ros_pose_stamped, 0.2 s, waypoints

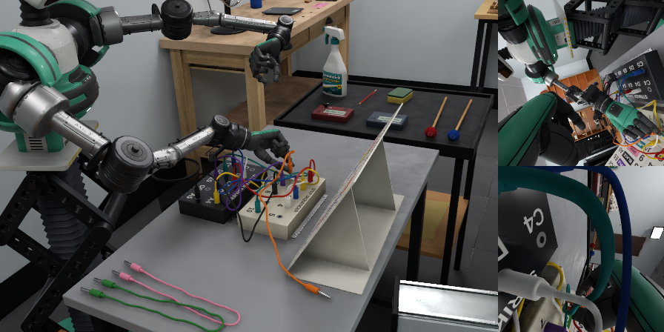R 601 36 881, 71 -37 -60, 48 87 3, 5, tips 15 33 124, 16 62 126, 6 45 63, -10 43 55, -22 42 51. L 563 202 1074, 26 -86 -43, 95 30 -1, 8, tips 15 -30 124, 15 -63 125, 6 -43 74, -10 -40 66, -22 -39 59. Base. Camera 580 -1249 1550, -6 89 -46, 100 3 -7
right_pose: {position: {x: 0.6015, y: 0.0358, z: 0.8805}, orientation: {x: 0.229, y: 0.864, z: -0.100, w: 0.437}}
right_gripper: {position: 0.0054}
right_thumb: {thumb_x: 0.0146, thumb_y: 0.0330, thumb_z: 0.1236}
right_index: {index_x: 0.0158, index_y: 0.0616, index_z: 0.1257}
right_middle: {middle_x: 0.0064, middle_y: 0.0453, middle_z: 0.0625}
right_ring: {ring_x: -0.0101, ring_y: 0.0433, ring_z: 0.0555}
right_little: {little_x: -0.0217, little_y: 0.0415, little_z: 0.0506}
left_pose: {position: {x: 0.5626, y: 0.2021, z: 1.0744}, orientation: {x: 0.499, y: 0.683, z: -0.320, w: 0.426}}
left_gripper: {position: 0.0084}
left_thumb: {thumb_x: 0.0153, thumb_y: -0.0299, thumb_z: 0.1241}
left_index: {index_x: 0.0152, index_y: -0.0633, index_z: 0.1254}
left_middle: {middle_x: 0.0063, middle_y: -0.0433, middle_z: 0.0741}
left_ring: {ring_x: -0.0099, ring_y: -0.0404, ring_z: 0.0658}
left_little: {little_x: -0.0215, little_y: -0.0388, little_z: 0.0594}
base: {forward: 0.0000, left: 0.0000, turn_left: 0.000}

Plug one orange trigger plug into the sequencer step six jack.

right_pose: {position: {x: 0.6017, y: 0.0360, z: 0.8826}, orientation: {x: 0.222, y: 0.869, z: -0.116, w: 0.427}}
right_gripper: {position: 0.0056}
right_thumb: {thumb_x: 0.0146, thumb_y: 0.0323, thumb_z: 0.1241}
right_index: {index_x: 0.0158, index_y: 0.0617, index_z: 0.1257}
right_middle: {middle_x: 0.0064, middle_y: 0.0443, middle_z: 0.0686}
right_ring: {ring_x: -0.0100, ring_y: 0.0411, ring_z: 0.0607}
right_little: {little_x: -0.0217, little_y: 0.0399, little_z: 0.0552}
left_pose: {position: {x: 0.5616, y: 0.2013, z: 1.0745}, orientation: {x: 0.495, y: 0.684, z: -0.321, w: 0.428}}
left_gripper: {position: 0.0085}
left_thumb: {thumb_x: 0.0151, thumb_y: -0.0294, thumb_z: 0.1245}
left_index: {index_x: 0.0152, index_y: -0.0631, index_z: 0.1259}
left_middle: {middle_x: 0.0062, middle_y: -0.0434, middle_z: 0.0740}
left_ring: {ring_x: -0.0100, ring_y: -0.0410, ring_z: 0.0643}
left_little: {little_x: -0.0210, little_y: -0.0395, little_z: 0.0588}
base: {forward: 0.0003, left: 0.0007, turn_left: 0.000}
